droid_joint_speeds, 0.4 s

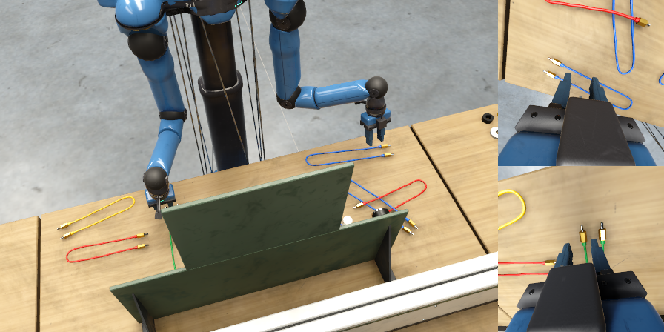R joints 17 -11 117 -7 -111 160, 323 -316 64, -12 -7 -99, -2 100 -7, 37. L joints 59 -4 122 12 -108 -44, 298 491 132, 25 4 -97, 17 -99 0, 37. Torso joints 833. Base. Camera 1206 -140 1473, -57 10 -82, 24 97 -6

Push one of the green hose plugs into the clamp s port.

[0.00, 0.16, -0.33, 0.01, -0.09, 0.06, 0.69, 0.00, 0.00, 0.00, 0.00, 0.00, 0.00, 0.60, 0.000, 0.000, 0.000, 0.000]
